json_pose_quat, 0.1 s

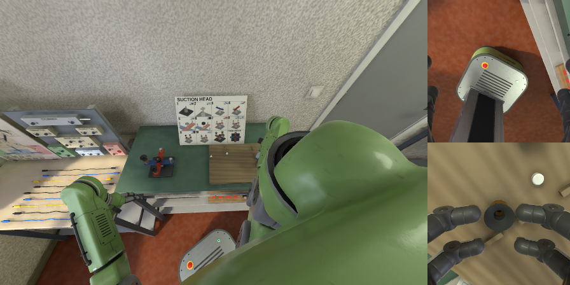R 293 -518 58, 0 1 -100, -34 94 1, 29, tips 18 -23 131, 18 23 131, -18 23 131, -18 -23 131. L 435 190 70, 0 0 -100, 48 -88 0, 126, tips 18 74 147, 18 -74 147, -18 -74 147, -18 74 147. Base. Head -35 52. Camera 94 -44 746, 51 -35 -78, -57 -82 0
{"right": {"position": [0.293, -0.518, 0.058], "rotation": [0.000, 0.170, -0.985, -0.003], "gripper": 0.029, "thumb": [0.018, -0.023, 0.131], "index": [0.018, 0.023, 0.131], "middle": [-0.018, 0.023, 0.131], "ring": [-0.018, -0.023, 0.131]}, "left": {"position": [0.435, 0.190, 0.070], "rotation": [0.000, -0.969, -0.247, 0.001], "gripper": 0.126, "thumb": [0.018, 0.074, 0.147], "index": [0.018, -0.074, 0.147], "middle": [-0.018, -0.074, 0.147], "ring": [-0.018, 0.074, 0.147]}, "base": [0.000, 0.000, 0.000], "head": [-0.610, 0.901]}

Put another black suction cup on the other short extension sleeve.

{"right": {"position": [0.294, -0.517, 0.046]}}
